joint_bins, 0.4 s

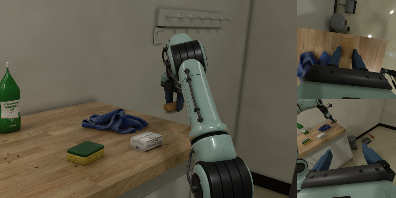R joints -10 -24 -3 136 61 45 79, 244 -45 184, 39 85 -36, 89 -45 -9, 94. L joints 48 19 16 60 -12 62 140, 382 585 87, 33 17 -93, -2 -98 -18, 36. Torso joints 264. Camera -742 -120 409, 79 58 -23, 60 -80 7

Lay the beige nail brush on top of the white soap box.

128 128 128 128 128 128 128 255 134 117 128 143 134 123 124 74 128
